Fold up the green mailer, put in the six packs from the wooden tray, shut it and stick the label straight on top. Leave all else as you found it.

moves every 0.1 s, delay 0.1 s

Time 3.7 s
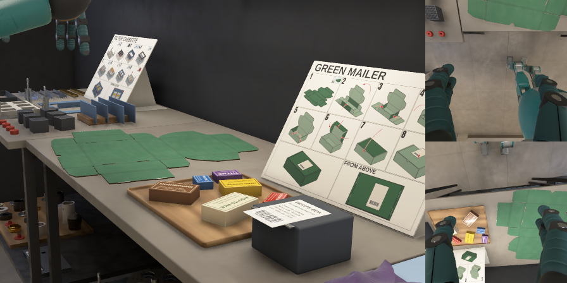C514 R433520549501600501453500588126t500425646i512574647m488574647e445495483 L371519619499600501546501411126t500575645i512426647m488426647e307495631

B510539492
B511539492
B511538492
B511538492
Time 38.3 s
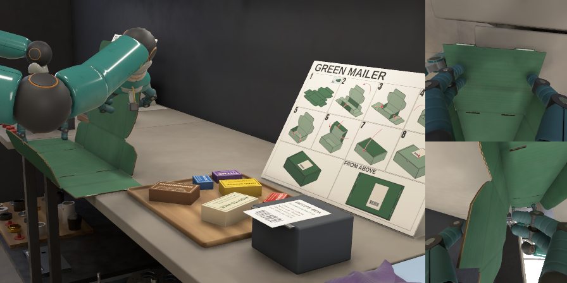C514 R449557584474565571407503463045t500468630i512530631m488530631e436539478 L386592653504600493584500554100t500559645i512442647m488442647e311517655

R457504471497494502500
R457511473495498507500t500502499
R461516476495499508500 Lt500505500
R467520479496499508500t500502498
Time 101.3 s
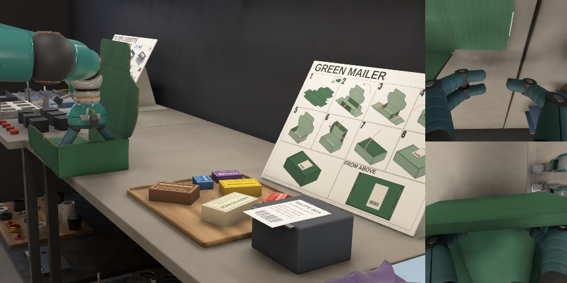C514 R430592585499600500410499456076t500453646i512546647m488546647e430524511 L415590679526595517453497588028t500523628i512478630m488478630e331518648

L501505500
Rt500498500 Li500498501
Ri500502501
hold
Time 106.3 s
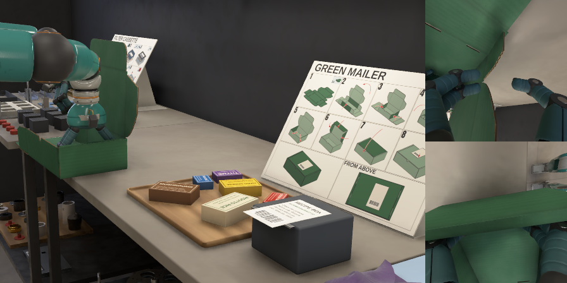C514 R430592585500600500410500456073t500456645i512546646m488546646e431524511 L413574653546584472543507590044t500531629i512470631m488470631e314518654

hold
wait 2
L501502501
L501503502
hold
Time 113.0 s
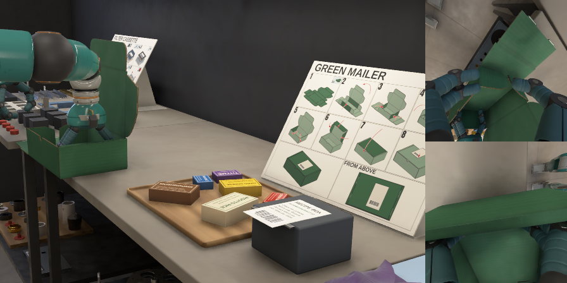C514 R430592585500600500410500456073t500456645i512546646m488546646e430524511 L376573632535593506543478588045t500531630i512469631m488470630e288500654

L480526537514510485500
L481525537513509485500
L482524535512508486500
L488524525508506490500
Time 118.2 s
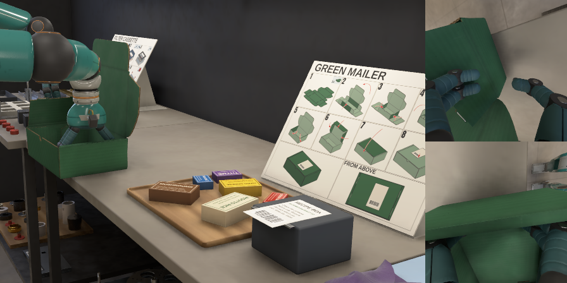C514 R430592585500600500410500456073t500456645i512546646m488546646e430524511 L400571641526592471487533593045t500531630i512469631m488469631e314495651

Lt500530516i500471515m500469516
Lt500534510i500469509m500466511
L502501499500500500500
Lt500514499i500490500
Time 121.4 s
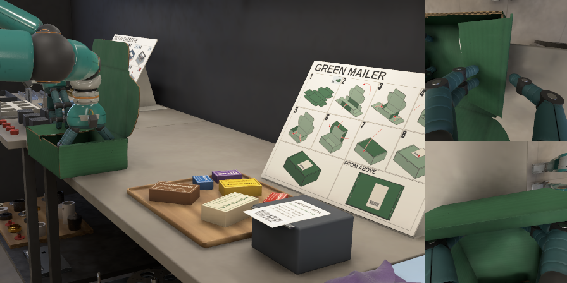C514 R430592585500600500410500456073t500455645i512546646m488546646e430524511 L402578631515596477449528581048t500529644i512465646m488464646e326493646

L503505499505500504500
L503505498506500504500i500501500m500501500
L503506498506500504500t500493499i500505500m500505500
L502507498506500504500t500486498i500510499m500510499
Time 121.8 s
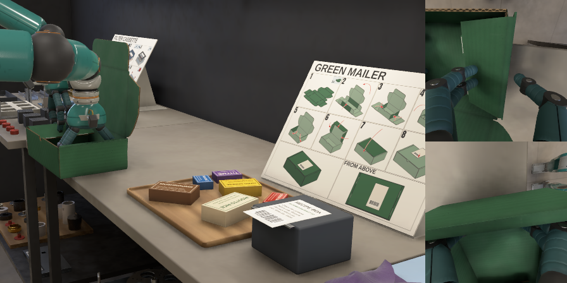C514 R430592585500600500410500456073t500455645i512546646m488546646e430524511 L403579630510598484447519583058t500537645i512463646m488463646e329491643

L503509496507500505500t500479495i500516497m500516497
L504510495508500506500t500489498i500511499m500511499
L505510494508500506500t500492499i500509499m500509499
L505510494507500505500t500493499i500506500m500506500e520497485
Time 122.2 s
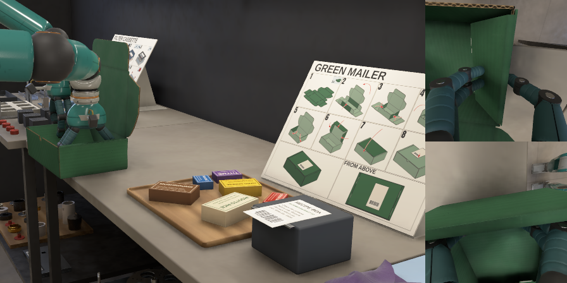C514 R430592585500600500410500456073t500455645i512546646m488546646e430524511 L404582629503600495446506584032t500524643i512475645m488475645e336490639

L503511497504500503500t500489498i500505500m500505500
L501511499t500486496
L501511500t500484496i500504500m500504500
L501510500t500484496i500505500m500505500
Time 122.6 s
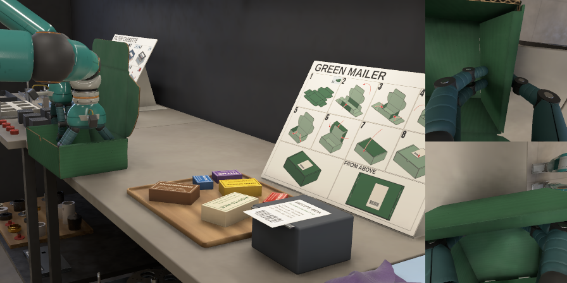C514 R430592585500600500410500456073t500455645i512546646m488546646e431524511 L404585629499600501445499584026t500523644i512480645m488479645e341490636

L501507499t500485495i500506499m500506499
L501504499498501499500t500485495i500507499m500507499
L501503499497501499500t500484495i500508498m500507498
L501503500497500499500m500508498
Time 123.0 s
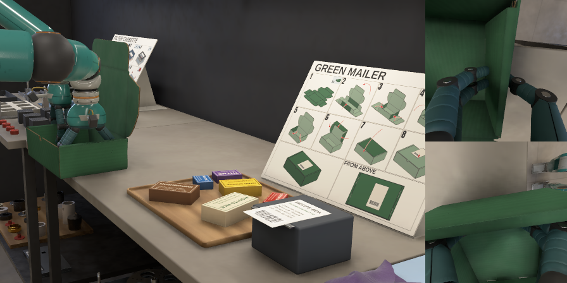C514 R430592585500600500410500456073t500455645i512546646m488546646e431524511 L403587630500600500446500584019t500518643i512482645m488482645e340491637

L501503500498500499500t500484494i500510497m500509497
L501503500498500499500t500484494m500510497
L501502500498500499500t500483493i500512496m500511496
L500502501498501499500m500512496
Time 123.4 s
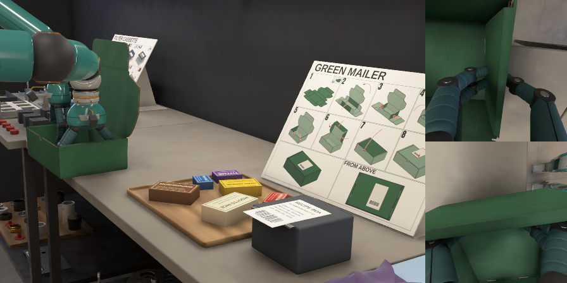C514 R430592585500600500410500456073t500455645i512546646m488546646e431524511 L403586630501600497445503584019t500517643i512482645m488482645e338491638

L500502501498501499500t500482492i500513495m500513495
L500501500498500499500t500481492i500515495m500514495
L500501500498500499500
L501501501498500499500
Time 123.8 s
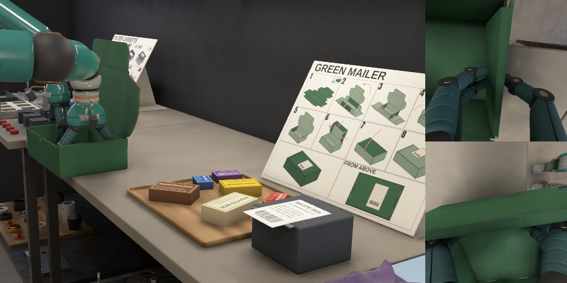C514 R430592585500600500410500456073t500455645i512546646m488546646e431524511 L403586631503600495446506584017t500515643i512482646m488482645e337492639

L501501501498500499500
L500500501498500499500
Lt500483493i500516494m500516495
L500500501499500499500
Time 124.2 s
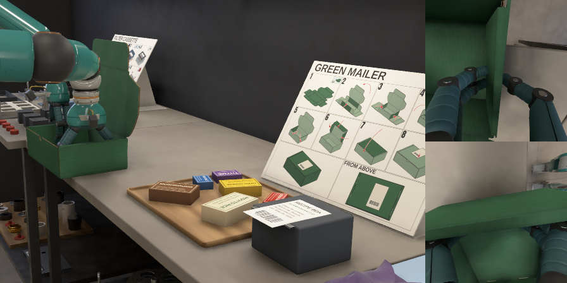C514 R430592585500600500410500456073t500455645i512546646m488546646e431524511 L402586631505600492446509584016t500514643i512481646m488481646e335492641

hold
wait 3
L501501500
hold
L501500500
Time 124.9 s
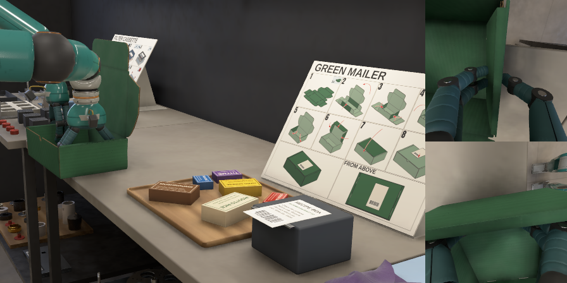C514 R430592585500600500410500456073t500456645i512546646m488546646e431524511 L402586631506600492446510584016t500514643i512481646m488481646e335492641

hold
hold
hold
L501500500498500500500
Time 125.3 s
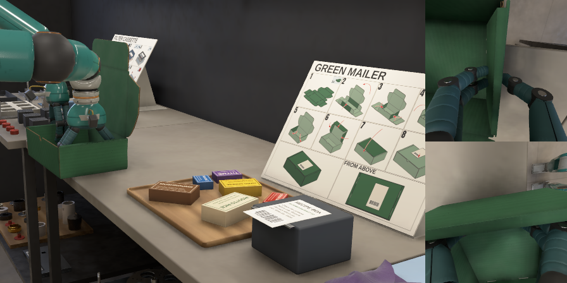C514 R430592585500600500410500456073t500456645i512546646m488546646e431524511 L402586631505600492446510584016t500515644i512482646m488482646e335492641

L501500500497500499500
L501500500497500498500
L501500500497500498500
L501500500
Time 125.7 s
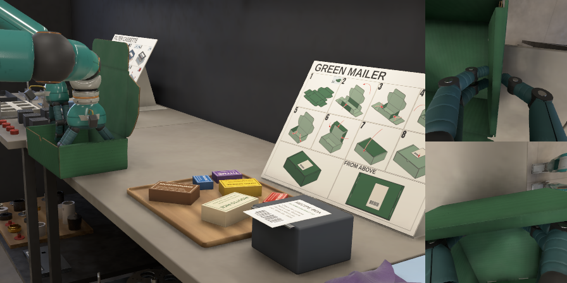C514 R430592585500600500410500456073t500456645i512546646m488546646e431524511 L402586631507599488446514583015t500515644i512483646m488483646e333493642

L501500500498500499500
L501500500498500499500
hold
hold
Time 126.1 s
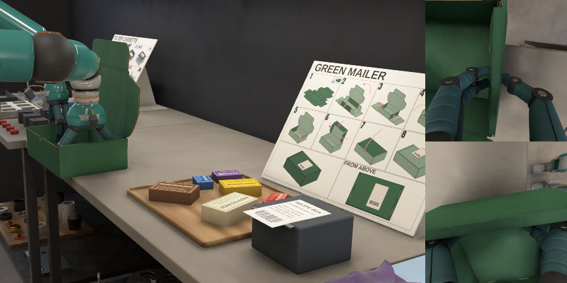C514 R430592585500600500410500456073t500456645i512546646m488546646e431524511 L402586631509599486446516583014t500515644i512484646m488484646e332494643

hold
L501500500499500499500
L501500500497500498500
L501499500497500498500
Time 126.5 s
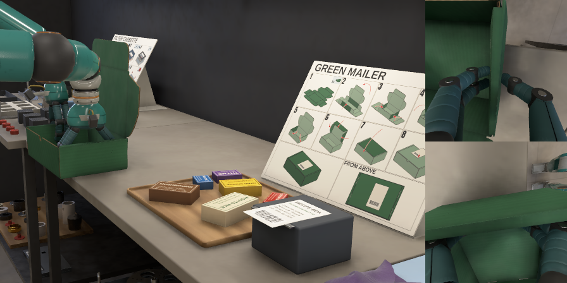C514 R430592585500600500410500456073t500456645i512546646m488546646e431524511 L402586631509599486446517583014t500514644i512484645m488484646e332494644

L501499500497500498500
L501499500497500498500
L501500500497500499500
L501500500
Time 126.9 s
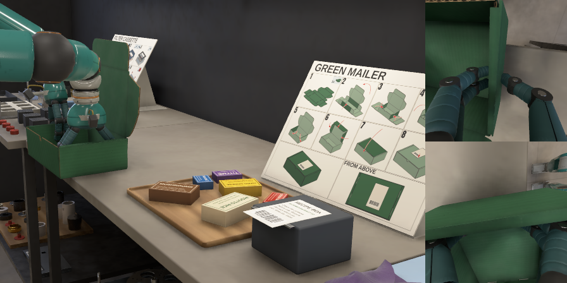C514 R430592585500600500410500456073t500456645i512546646m488546646e431524511 L402586631512597481447522582013t500514644i512484645m488484646e329495645

hold
hold
L501499500499500499500
L501499500497500498500
L501500501497500498500
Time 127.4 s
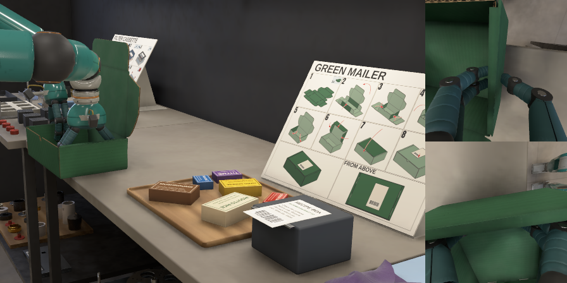C514 R430592585500600500410500456073t500456645i512546646m488546646e431524511 L402586631512597480447524582013t500514643i512484645m488484646e329496646

L501500501497500498500
L501499500497500498500
L500499500497500498500
Le498498500
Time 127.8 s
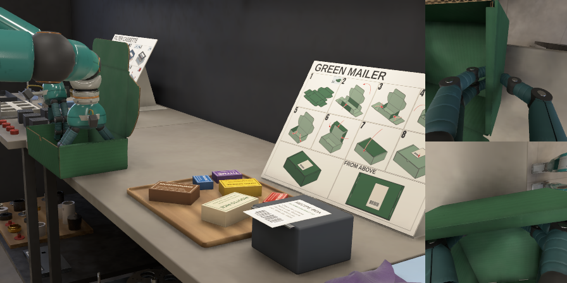C514 R430592585500600500410500456073t500456645i512546646m488546646e431524511 L402585632515596476448528581012t500513643i512484645m488484646e327497647

hold
Lt500483492i500516494m500516493
L501501500
hold
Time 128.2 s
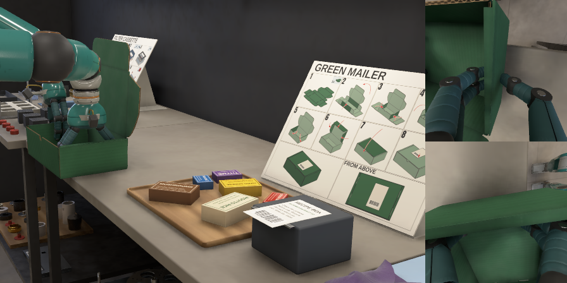C514 R430592585500600500410500456073t500456645i512546646m488546645e430524511 L402585632516595475448530580011t500513643i512485645m488485646e326497647

hold
L501500500499500499500
L501499501498500499500
L501499501497500498500i500513495
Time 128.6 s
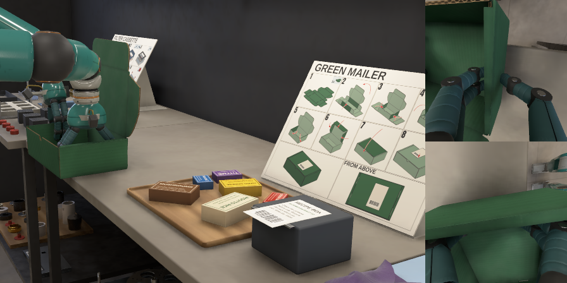C514 R430592585500600500410500456073t500456645i512546646m488546646e430524511 L402585632516595474448531580010t500513643i512487645m488487645e326497647

L500500501497500498500
L500500500497500498500
L501499501497500498500
hold
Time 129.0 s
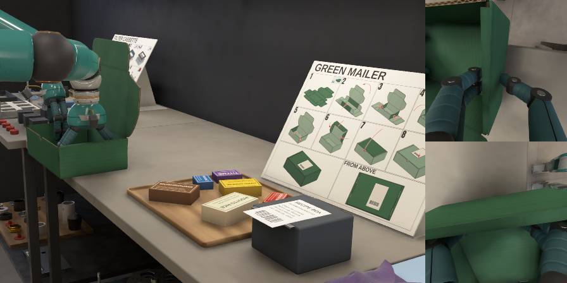C514 R430592585500600500410500456073t500456645i512546646m488546645e430524511 L402585632519594471449535579009t500512643i512487646m488487645e324498648

L501500500
L501500500499500500500
hold
hold
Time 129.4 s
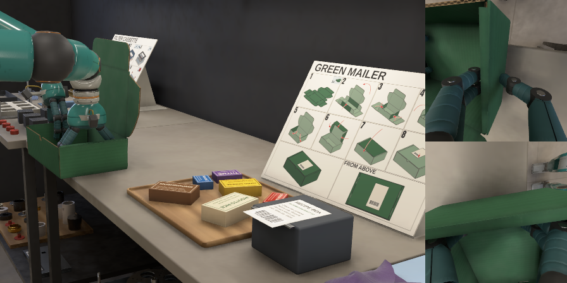C514 R430592585500600500410500456073t500456645i512546646m488546645e430524511 L402585632519593469450536578008t500512643i512487646m488487645e324499649

hold
L501499500499500499500
L501499500498500499500
L501500500498500499500
L501500500498500498500
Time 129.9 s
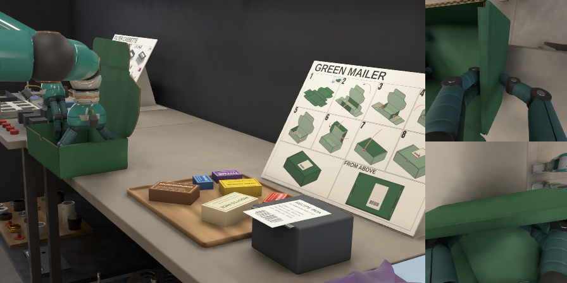C514 R430592585500600500410500456073t500456645i512546646m488546645e430524511 L402585632520593468450538578007t500512643i512487645m488487645e323500649

L501500500497500498500
hold
L501499500
L501499500499500499500
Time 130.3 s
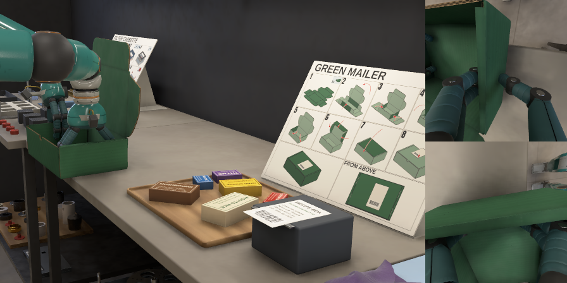C514 R430592585500600500410500456073t500456645i512546646m488546645e430524511 L402585632522591465451541577006t500511642i512488645m488488645e322501650

hold
Lt500484493i500513494m500513494
hold
hold
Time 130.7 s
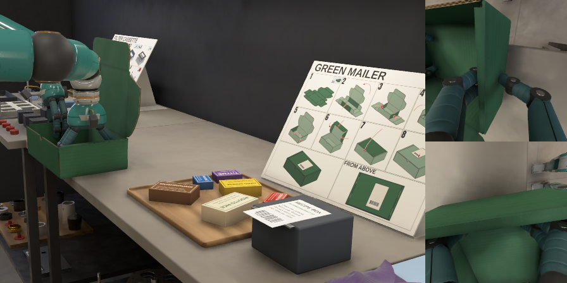C514 R430592585500600500410500456073t500456645i512546646m488546645e430524511 L402585632522591465451541577005t500511642i512489645m488489645e321501650

R500504500 L502502497510500507500
R499494502 L503505495521500515500e536475478
R498469501 L505505494526500517500e546472468
R498444498500501500500t500501500i500499501m500499501 L503505496526500517500e547479464
